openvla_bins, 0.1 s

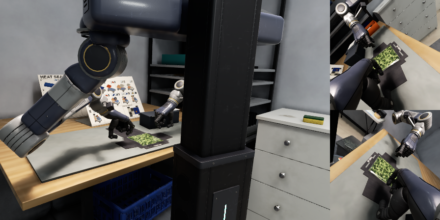R -7 96 1130, -10 98 15, -75 3 -66, 26, tips 16 19 107, 16 75 108, 6 43 74, -10 40 66, -22 39 60. L -187 120 974, 1 97 25, -76 18 -63, 26, tips 17 -19 106, 16 -76 108, 6 -44 74, -10 -40 66, -21 -39 60. Base. Camera 363, 4 -98 -20

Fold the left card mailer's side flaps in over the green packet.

127 128 128 128 128 128 68 128 128 128 128 128 128 128 128 128 128 128 128 128 128 128 127 128 127 128 128 128 68 128 128 128 128 128 128 128 128 128 128 128 128 128 128 128 128 128 128
